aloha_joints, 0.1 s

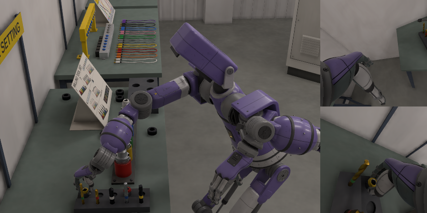R joints 115 0 -114 45 66 -77 107, 678 -76 40, 0 0 -100, 61 -79 0, 26, tips 15 26 124, 23 68 125, 6 67 125, -10 41 59. L joints 103 117 -47 128 98 -73 27, 335 429 322, 0 0 -100, -99 -17 0, 96, tips 15 12 123, 21 -106 124, 4 -106 125, -13 -107 122. Torso joints 385. Base. Camera 923 1281 1217, -34 -79 -50, -91 40 -1
[1.803, 2.048, -0.822, 2.230, 1.705, -1.282, 0.464, 1.00, 0.015, 0.012, 0.123, 0.021, -0.106, 0.124, 0.004, -0.106, 0.125, -0.013, -0.107, 0.122, 2.002, 0.004, -1.987, 0.778, 1.152, -1.347, 1.859, 0.27, 0.015, 0.026, 0.124, 0.023, 0.068, 0.125, 0.006, 0.067, 0.125, -0.010, 0.041, 0.059, 0.385, 0.000, 0.000, 0.000]

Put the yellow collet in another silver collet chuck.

[1.804, 2.049, -0.821, 2.230, 1.706, -1.282, 0.464, 1.00, 0.015, 0.012, 0.123, 0.021, -0.106, 0.124, 0.004, -0.106, 0.125, -0.013, -0.107, 0.122, 2.065, 0.031, -2.005, 0.853, 1.192, -1.373, 1.875, 0.11, 0.016, 0.035, 0.122, 0.023, 0.064, 0.124, 0.006, 0.063, 0.124, -0.010, 0.042, 0.056, 0.385, 0.000, 0.000, 0.000]
